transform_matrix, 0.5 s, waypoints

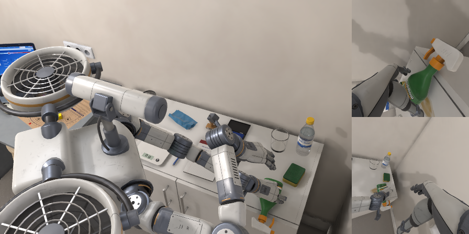R 421 -121 421, 0 0 -100, 100 0 0, 96, tips 15 -12 123, 21 106 124, 4 106 125, -13 107 122, -28 104 102. L 566 -34 50, 34 43 -83, -73 69 6, 96, tips 15 12 123, 24 -106 124, 7 -107 125, -9 -40 66, -21 -39 59. Camera 95 -703 1303, 14 70 -70, 95 -29 -10
right matrix: -0.001 1.000 0.000 0.421 1.000 0.001 0.000 -0.121 0.000 0.000 -1.000 0.421; gripper: 0.096; thumb: 0.015 -0.012 0.123; index: 0.021 0.106 0.124; middle: 0.004 0.106 0.125; ring: -0.013 0.107 0.122; little: -0.028 0.104 0.102
left matrix: -0.598 -0.725 0.342 0.566 -0.584 0.686 0.433 -0.034 -0.549 0.059 -0.834 0.050; gripper: 0.096; thumb: 0.015 0.012 0.123; index: 0.024 -0.106 0.124; middle: 0.007 -0.107 0.125; ring: -0.009 -0.040 0.066; little: -0.021 -0.039 0.059

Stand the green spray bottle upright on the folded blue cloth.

right matrix: -0.001 1.000 0.001 0.421 1.000 0.001 0.001 -0.121 0.001 0.001 -1.000 0.421
left matrix: -0.598 -0.724 0.343 0.574 -0.585 0.687 0.431 -0.024 -0.548 0.057 -0.834 0.033; index: 0.024 -0.105 0.124; middle: 0.006 -0.106 0.125
